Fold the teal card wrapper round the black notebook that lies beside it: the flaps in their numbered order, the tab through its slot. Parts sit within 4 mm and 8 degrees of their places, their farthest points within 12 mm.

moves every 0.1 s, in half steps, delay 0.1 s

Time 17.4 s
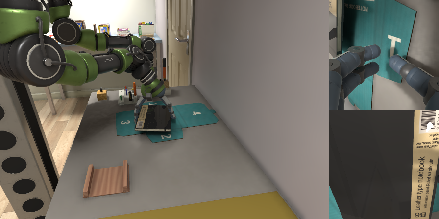C528 R487604431500600500400500501126t500424645i512567647m488567647e429528357 L481603482515574435483567572010t500515646i512487647m488487647e398529473

R527514567502464499500
R515506539501478497500
R505500515
hold
hold
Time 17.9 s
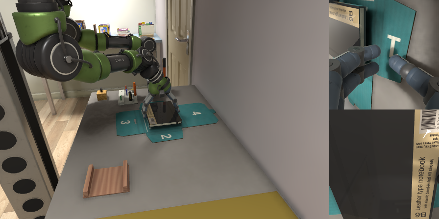C528 R492607443500600500403500478126t500424644i512567647m488567647e434529366 L481603482515574435483567572010t500515646i512487647m488487647e398529473

hold
hold
R497504497 L498502505499500498500
R492510496 L497506510497500499500
R490514497t500530507i500472503m500472503 L495510510495500498500
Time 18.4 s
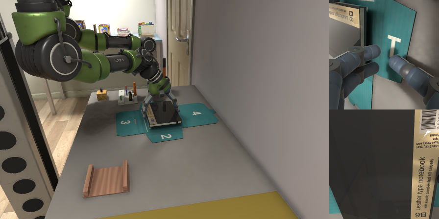C528 R492607443501600500403501478126t500424644i512567647m488567647e434529366 L481603483515574434483567572010t500515646i512487647m488487647e398529473

R492514496 L495512510
R495514498 L494514508496502499500
R497512499 L498516505496502499500
R498508501 L499520503496500499500
R500508500 L497522499
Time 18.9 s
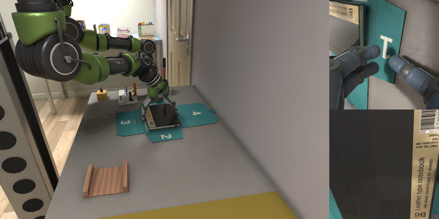C528 R491610443501600500403501478126t500424644i512567647m488567647e434529366 L480606485515572432484570570010t500515646i512487647m488487647e400528475

R499512498 L497516497
R497518499
hold
Rt500534508i500474504m500474504
R497516497
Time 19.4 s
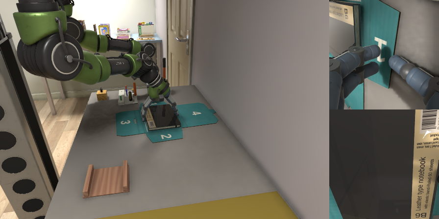C528 R491611443499600500403499477126t500424644i512568646m488568646e435529367 L480609484516571431484571569010t500515646i512487647m488487647e401528475

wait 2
L500502500
L502506499
L504506492
R495516498499502498500 L506502485
L503498484
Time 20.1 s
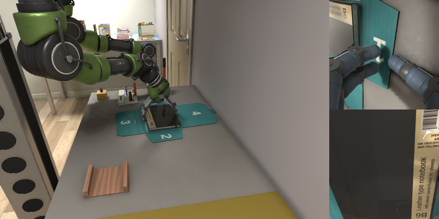C528 R491611443499600500403499477126t500425645i512568646m488568646e435529367 L480609484516571431484571569009t500513645i512487647m488487647e401528475

L502492489502500499500t500502500
L502484487507500502500t500501500
L503474484514500504500
L504464480518500504500t500497500
L504460475522500503500t500495499
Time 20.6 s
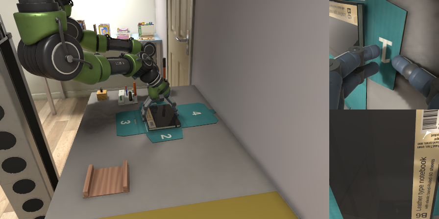C528 R491611443499600500403499477126t500425645i512568646m488568646e435529367 L481607482515574434483567572014t500519646i512487647m488487647e400528474

L507460470523500505500t500493499
L507464464523500505500t500491498
L508470461521500506500t500490497
L508476461516502505500t500488497
L503480484t500488497
